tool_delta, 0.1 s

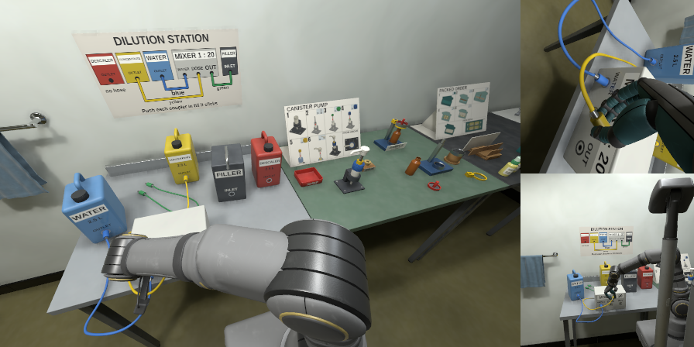R -239 531 240, 42 86 30, -90 34 27, 12, tips 13 26 104, 20 51 105, 6 51 105. Base. Camera 658, 0 65 76, 100 0 0

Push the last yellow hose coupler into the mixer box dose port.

R519510524503500474488t500514495i499492497m499494498
